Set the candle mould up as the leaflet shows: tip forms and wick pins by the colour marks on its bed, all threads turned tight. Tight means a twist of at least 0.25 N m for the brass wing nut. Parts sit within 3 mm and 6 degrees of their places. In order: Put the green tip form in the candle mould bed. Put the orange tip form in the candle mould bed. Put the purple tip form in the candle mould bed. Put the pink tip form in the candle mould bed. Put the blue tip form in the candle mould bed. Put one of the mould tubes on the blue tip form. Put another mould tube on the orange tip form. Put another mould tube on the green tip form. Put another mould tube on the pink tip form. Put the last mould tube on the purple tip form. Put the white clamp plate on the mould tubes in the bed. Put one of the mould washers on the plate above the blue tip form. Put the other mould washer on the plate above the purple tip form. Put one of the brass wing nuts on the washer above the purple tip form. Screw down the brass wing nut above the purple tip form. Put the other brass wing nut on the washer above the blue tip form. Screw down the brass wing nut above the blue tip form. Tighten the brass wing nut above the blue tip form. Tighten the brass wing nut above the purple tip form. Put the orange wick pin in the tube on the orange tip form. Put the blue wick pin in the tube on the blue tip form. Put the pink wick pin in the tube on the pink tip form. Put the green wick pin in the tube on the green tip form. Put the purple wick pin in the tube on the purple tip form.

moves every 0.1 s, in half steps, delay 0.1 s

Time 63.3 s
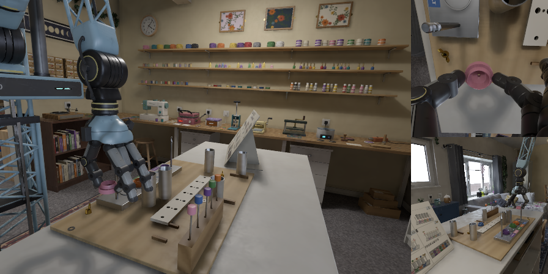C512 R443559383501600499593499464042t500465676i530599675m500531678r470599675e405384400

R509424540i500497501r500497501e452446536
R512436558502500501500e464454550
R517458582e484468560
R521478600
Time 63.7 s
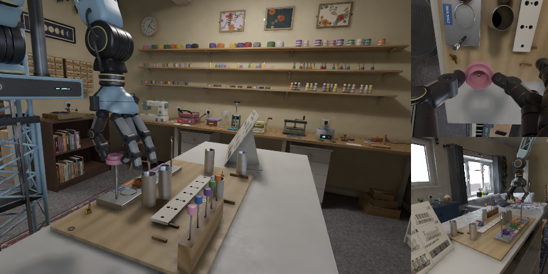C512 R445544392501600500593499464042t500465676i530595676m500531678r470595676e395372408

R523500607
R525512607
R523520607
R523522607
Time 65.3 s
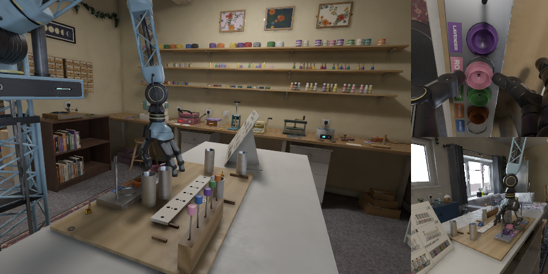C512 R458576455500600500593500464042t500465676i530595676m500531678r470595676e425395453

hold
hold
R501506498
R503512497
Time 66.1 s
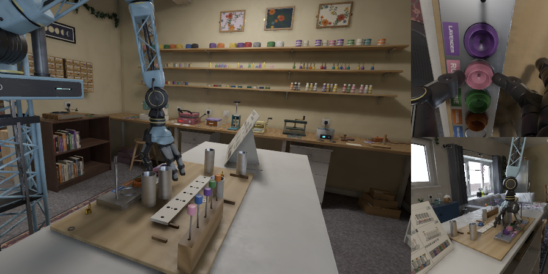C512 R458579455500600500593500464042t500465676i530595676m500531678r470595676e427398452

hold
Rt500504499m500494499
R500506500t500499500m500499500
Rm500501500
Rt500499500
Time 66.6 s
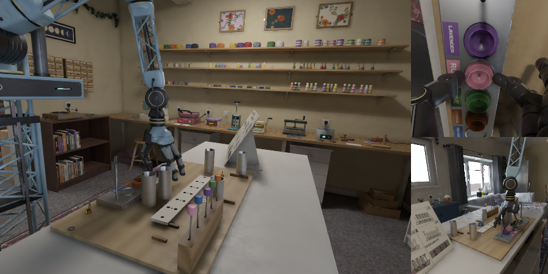C512 R458579455500600500593500464043t500465676i530595676m500532678r470595676e428398452

Rt500499500m500501500
Rt500498500m500501500
Rt500494500i500502499m500505500r500502499
Rt500491500i500515492m500508500r500514492
Rt500490501i500517491m500509500r500520489
Rt500494501i500516490m500506500r500520488
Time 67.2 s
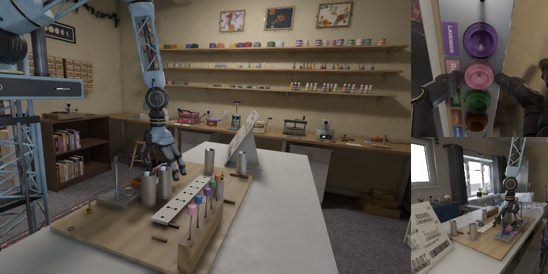C512 R459579455500600500593500464052t500461675i530603672m500536678r470603672e428398452

R501490498500498500500t500492501i500515490m500507500r500515490
R502468499t500492501i500513491m500502501r500510492
R528456490502484499500t500498500i500509493m500499500
R560460474505466497500t500503500i500504496r500502498
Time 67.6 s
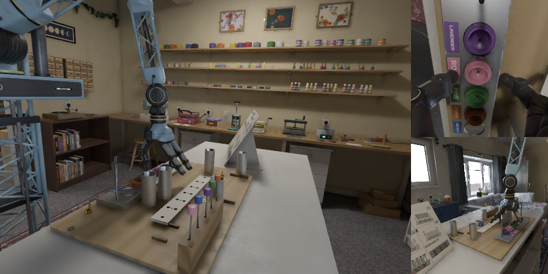C512 R459575455500600500594500466066t500453676i530621660m500543678r470622660e426396452

R589478460508452500500m500498500r500505496
R602494457508446500500i500501499
R609502457510442501500t500502500r500503497
R609502457510442501500
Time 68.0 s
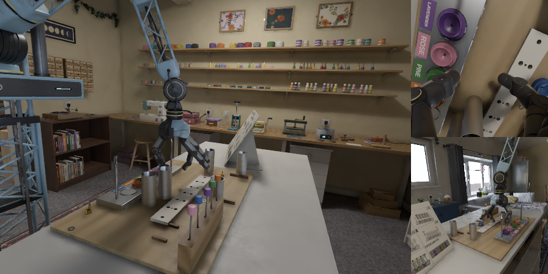C512 R478570448500600505600500502060t500457676i530624657m500540678r470625657e426397435

R609504455510442501500
R608504459510444501500
R606510460510444503500
R599518461509446505500
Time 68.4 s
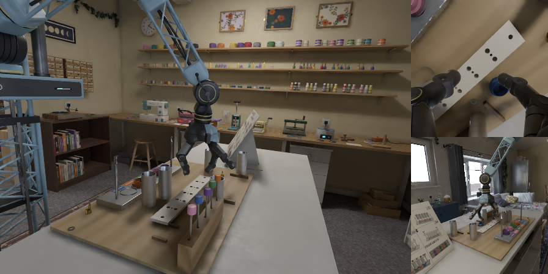C512 R502570439494599511590501544060t500457676i530624657m500540678r470624657e432412415

R574532470506462502500
R540544485504482499500
R513536498501494498500
R502518501
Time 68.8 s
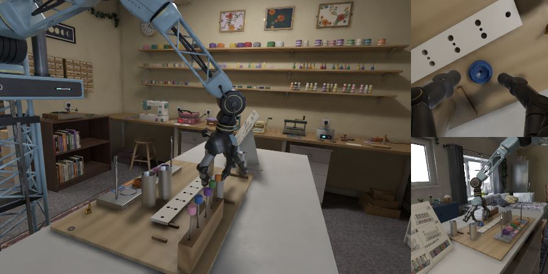C512 R515577434488598514577500564059t500457676i530624657m500540678r470625657e438431407

hold
hold
R498502499500500500500
hold
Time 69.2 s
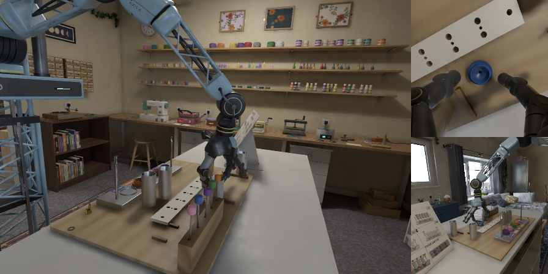C512 R515578434489599513577500564059t500457676i530624657m500540678r470625657e439432408

R500512500
R502522501t500501500m500499500
R502532501t500505500m500496500
R500532500t500508500m500492500
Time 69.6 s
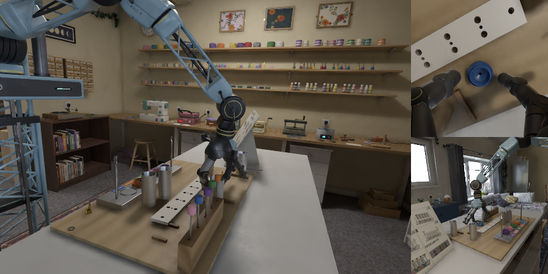C512 R515581434489598513576500564059t500458676i530624657m500540678r470625657e439434408

R498524499t500511500m500490500
Rt500511500m500489500
Rt500504499m500496499r500499501
Rt500506498i500495504m500492498r500494505
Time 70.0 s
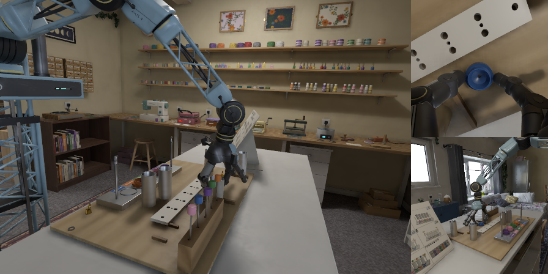C512 R515584434489599513577500564043t500465677i530624657m500532679r470625657e440437408

Rt500508497i500493506m500488496r500493506
Ri500492506m500489497r500492506
Rt500509498i500492506m500488497r500492506
R499490502i500492506r500492506
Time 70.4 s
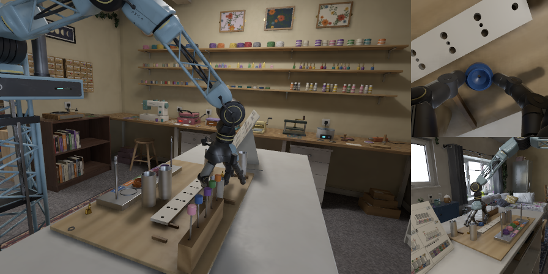C512 R515584434489599513577501564042t500465676i530617663m500531678r470617663e440437408

R499468502i500492505r500492505
R500438500i500492505r500492505
R498418499i500492505r500492505e478444489
R498408499i500492505r500492505
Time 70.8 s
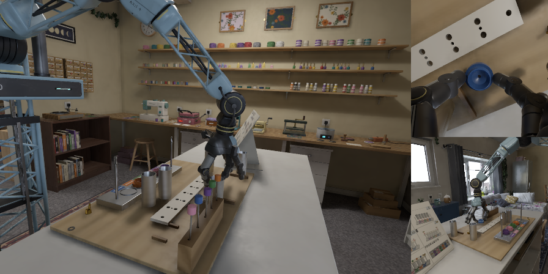C512 R515575434489599513576500564042t500466676i530607670m500531678r470607670e439431408

R496410499502504501500i500492505r500492505
R486416498502522501500
R467426490499546502500
R454446486499564502500
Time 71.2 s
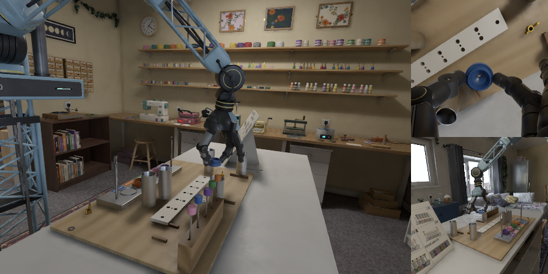C512 R513556434491599514583499555042t500466676i530599675m500531678r470599675e432417406

R448466487502574501500
R446484486502580501500
R444488485502580501500
R443490487502578501500
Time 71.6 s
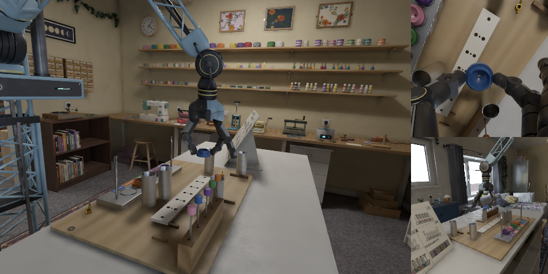C512 R502549431500598517600500502042t500466676i530598675m500531678r470598676e423400408

R443492487500578500500
R445492488499578502500
R445492488500578500500
R445492488500578500500
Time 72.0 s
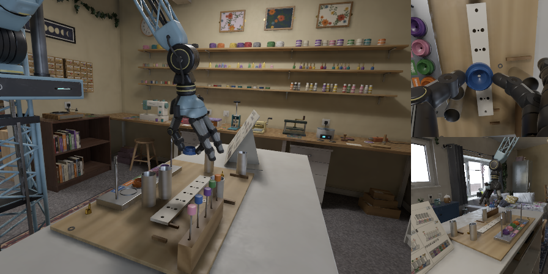C512 R490547428509598515584500446042t500466676i530598675m500531678r470598676e415388415

R445492488500578500500
R445492490500578500500
R445492490499578502500
R447492489499578502500
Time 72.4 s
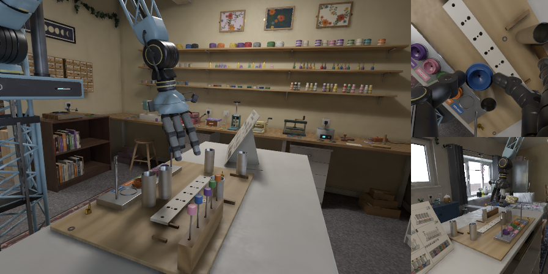C512 R478545425516598507540500408042t500466676i530598675m500531678r470598676e409378425

R449492489500578500500
R447492490500578500500
R447492490499578502500
R447492490499576502500
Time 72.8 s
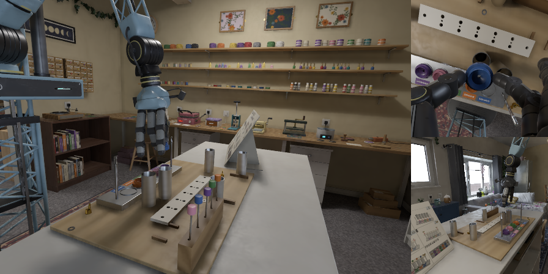C512 R467543422518598498482501402042t500466676i530598675m500531678r470598676e404373439

R450494492499576502500
R451494490499574502500
R450494492498574501500
R450500492498576501500
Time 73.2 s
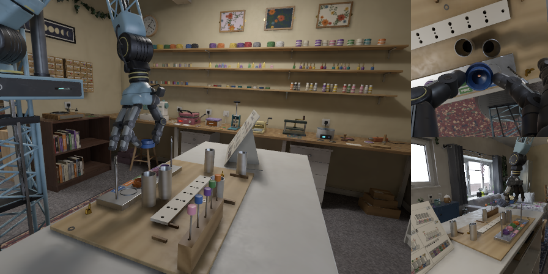C512 R456541419513599489432501427042t500466676i530598675m500531678r470598676e401371455

R448510491499576502500
R455532489499568502500
R465560490499554502500
R479582494499534502500
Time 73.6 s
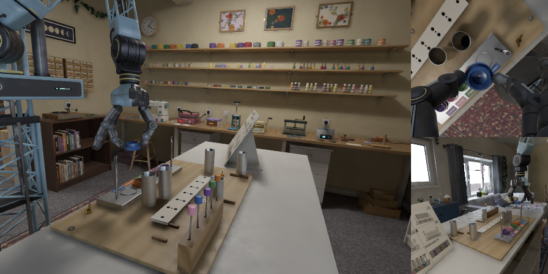C512 R445544417506599484404501472042t500466676i530598675m500531678r470598676e402374470

R490592497499514502500
R499594498
R500594500
R500586500
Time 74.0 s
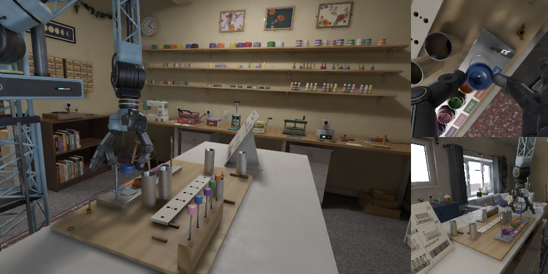C512 R444564417503598483402499482042t500466676i530598675m500531678r470598676e416386465

R500568500
R500544500
R499520502
hold
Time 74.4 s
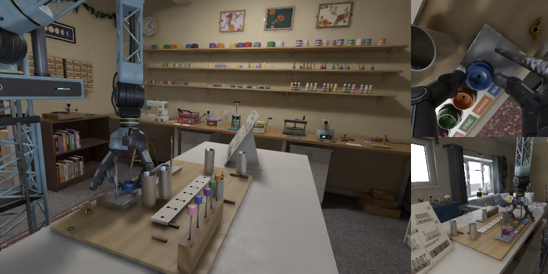C512 R443576417503598483402499482042t500466676i530598675m500531678r470598676e426395452

hold
hold
R499508498
R496512499
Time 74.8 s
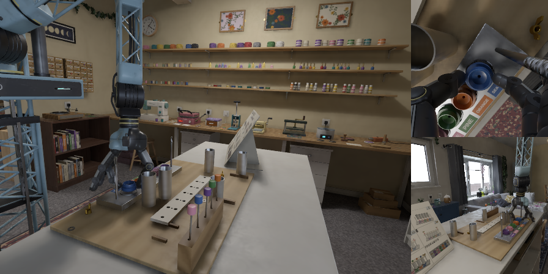C512 R443576417503599483402500482042t500466676i530598675m500531678r470598676e426395451

R496516499
R498514499
R498510499
hold
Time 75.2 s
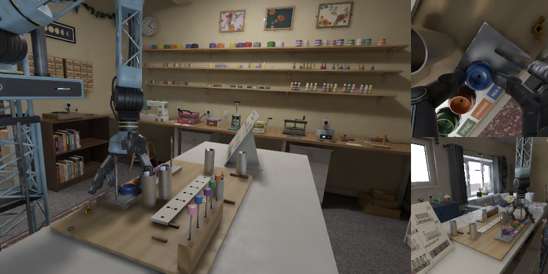C512 R443579417503599483402500482042t500466676i530598675m500531678r470598676e427397447

hold
R500504500t500506499m500491498
R500506500t500502500m500497500
Rt500499500m500501500
hold
Rt500499500m500501500
R500506500498502499500t500498500m500501500
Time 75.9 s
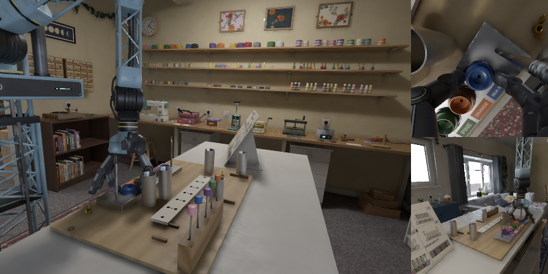C512 R443579417503599483402500482043t500465676i530598675m500532677r470598676e427397447

Rt500496500m500504500
R500506500500500500500t500493500i500509495m500507500r500509495
Rt500492500i500515491m500509501r500515491
Rt500492501i500519487m500509502r500519487
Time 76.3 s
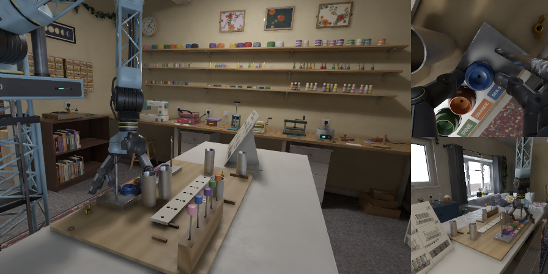C512 R443579417503598483402500482047t500464675i530600675m500534677r470600675e427397447

R500502500t500493501i500517488m500509502r500517488
R500484500t500495501i500512491m500509502r500512491
R500464500t500499500i500507494m500508501r500507494
R499438502t500502500m500501500r500503497
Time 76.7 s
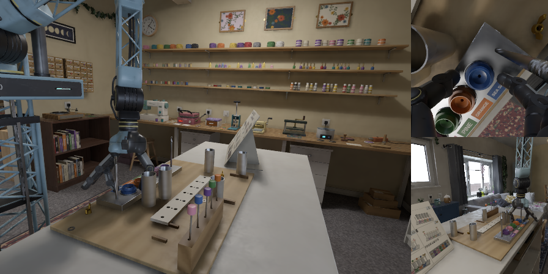C512 R443578417503598483402500482062t500456676i530621660m500541678r470621660e426396448

R499420502t500503500i500502498m500496500r500502498
R500412500t500503500i500505496r500505496e440444582
R500414500
R502414499499494502500i500503497r500503497
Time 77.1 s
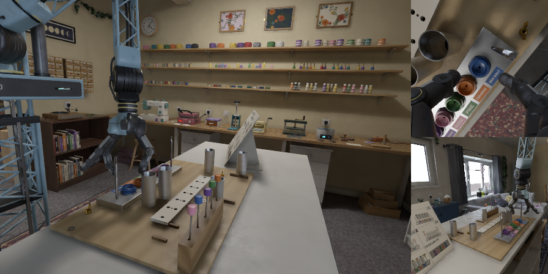C512 R443562417504599483402501482060t500457676i530622659m500541679r470622659e416385462

R507418498501484502500
R515438490503460503500
R527460481505438504500
R534482477507428504500
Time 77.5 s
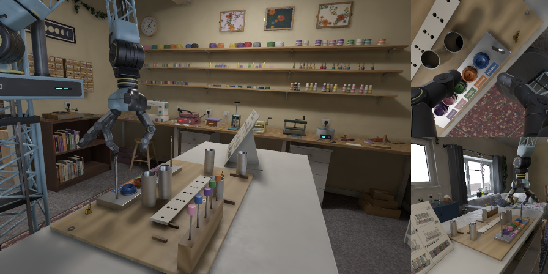C512 R445545416505599485405500468058t500458676i530625657m500540679r470625657e404375468

R535494481507428504500
R534504485507428506500
R534510483507426506500
R535516481504426507500
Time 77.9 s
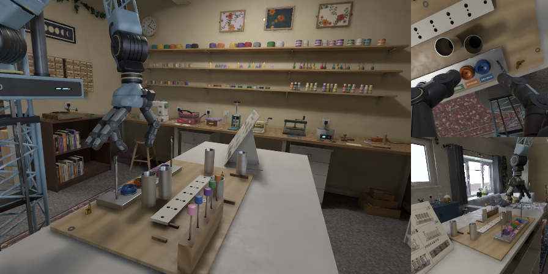C512 R452542413507600494435499424058t500458676i530625656m500540679r470625656e403372451

R535524481504428507500
R534540485504430507500
R532554484502436507500
R520558489501456504500
